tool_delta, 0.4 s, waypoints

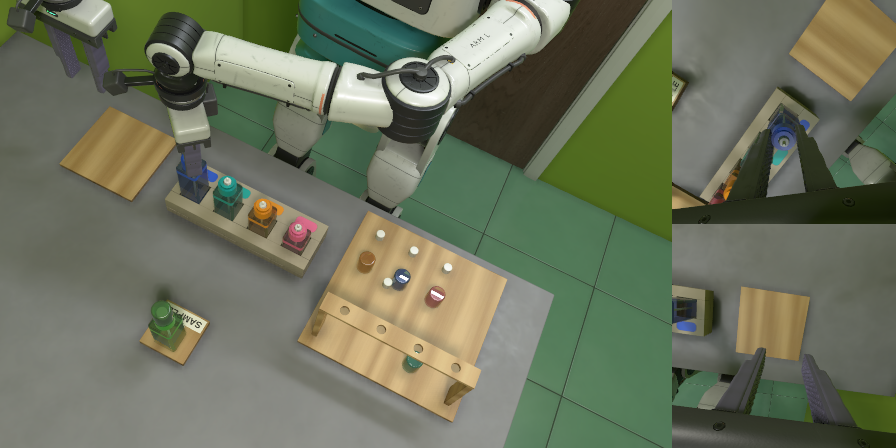R -290 820 666, 0 100 0, -90 0 44, 47. L -121 870 555, 0 100 -1, -31 1 95, 29. Base. Camera 1008, 11 88 46, 99 -13 0

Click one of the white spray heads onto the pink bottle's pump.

R500500500500500499500 L500500499500500500515 B500500500
